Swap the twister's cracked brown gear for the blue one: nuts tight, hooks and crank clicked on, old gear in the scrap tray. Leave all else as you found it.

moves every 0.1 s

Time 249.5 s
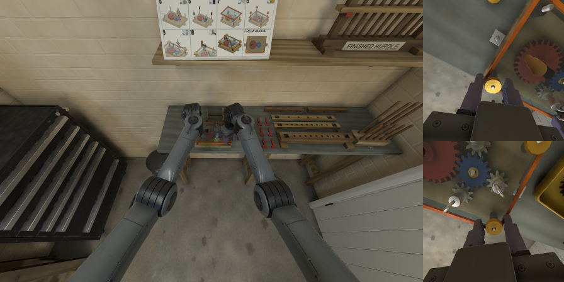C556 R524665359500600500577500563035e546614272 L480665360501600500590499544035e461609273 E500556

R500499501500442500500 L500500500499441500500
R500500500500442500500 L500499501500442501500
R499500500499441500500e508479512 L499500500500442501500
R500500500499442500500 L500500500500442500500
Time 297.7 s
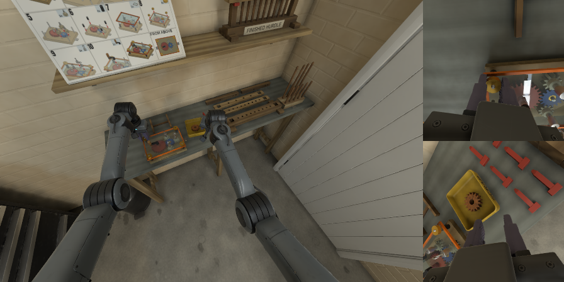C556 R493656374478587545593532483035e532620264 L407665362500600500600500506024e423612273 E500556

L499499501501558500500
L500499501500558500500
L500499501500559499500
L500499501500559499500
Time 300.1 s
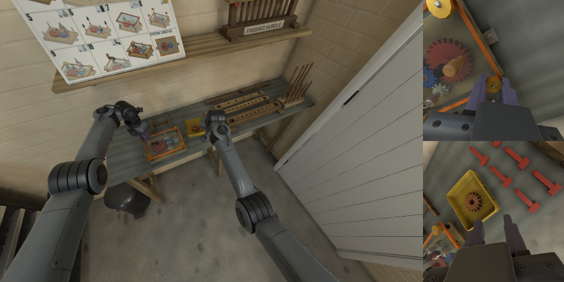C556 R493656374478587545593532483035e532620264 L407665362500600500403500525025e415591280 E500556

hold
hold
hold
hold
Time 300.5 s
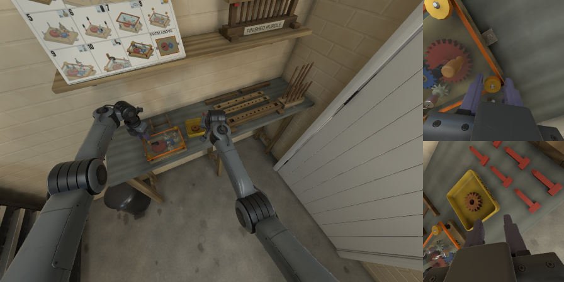C556 R493656374478587545593532483035e532620264 L406665362500600500403500526035e415591280 E500556

hold
L501497500500499500500
L501485500500495500500
L499473500501490500500e497494501
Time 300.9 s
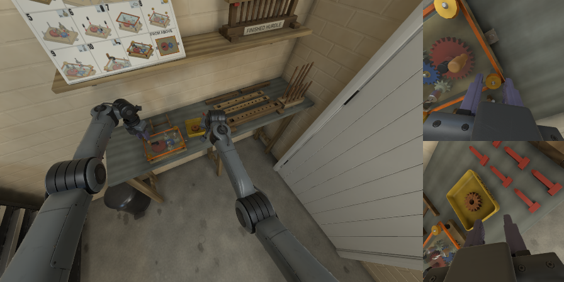C556 R493656374478587545593532483035e532620264 L407660362500600501402500521035e414590280 E500556

L495469496504485501500e493508496
L490470490507482503500e494525491
L486476488510482504535e506539489
L483487489512484503500e521551486
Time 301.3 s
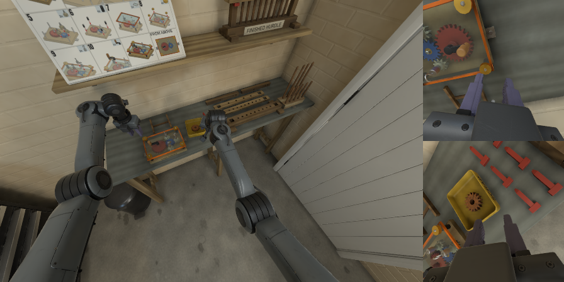C556 R493656374478587545593532483035e532620264 L402648359494599514400495495035e414600277 E500556

L481497486512486503500e527552483
L480500483512486503500e523545481
L481498484513486503500e515538478
L480497483514486502500e506538473
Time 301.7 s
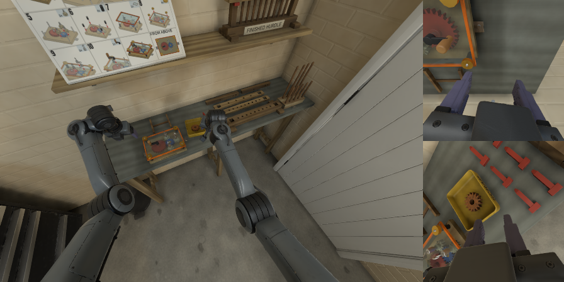C556 R493656374478587545593532483035e532620264 L393647352486594531404495473070e423620269 E500556

L483496486513488502500e499532473
L492498492507494501500e497517485
L498499499502498500500e499504496
hold
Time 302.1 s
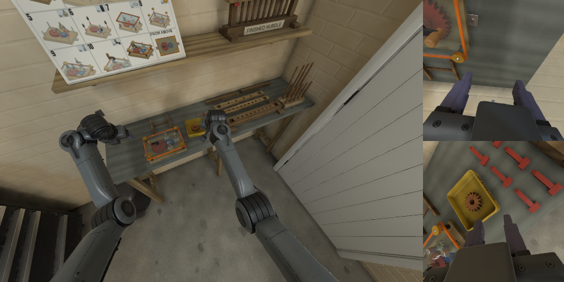C556 R493656374478587545593532483035e532619264 L390646349482591538407497464070e423628261 E500556

hold
hold
hold
hold
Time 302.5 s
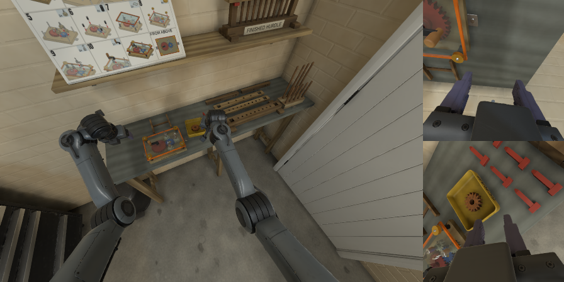C556 R493656374478587545593532483035e532620264 L390646349482591538407497464070e423628261 E500556

hold
hold
hold
hold
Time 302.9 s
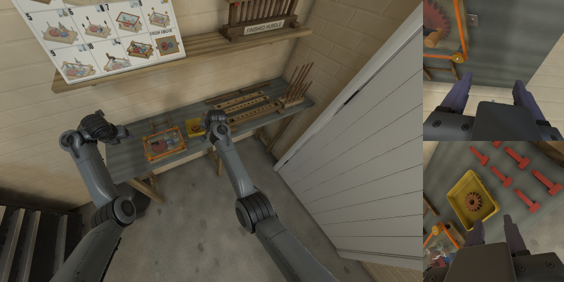C556 R493656374478587545593532483035e532620264 L390646349482591538407497464070e423628262 E500556

done
